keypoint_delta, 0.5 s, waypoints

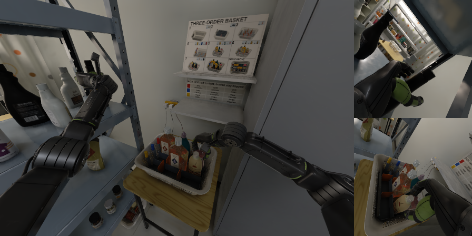R 110 421 402, -4 100 8, -51 -9 85, 49, tips 15 15 124, 24 79 125, 6 79 125, -10 40 66, -21 39 60. L -440 109 643, -27 0 96, 96 1 27, 71, tips 15 -4 124, 21 -90 125, 4 -90 125, -12 -91 122, -28 -92 108. Base. Head -7 30. Camera 1435, 0 50 87, 100 0 0

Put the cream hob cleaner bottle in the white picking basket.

R500500500502501497497500504t500500500i500500500m500500500r500501499l501500499 L500500500485500496516500505t500492500i500509500m500509500r500509500l500512501 B500500500
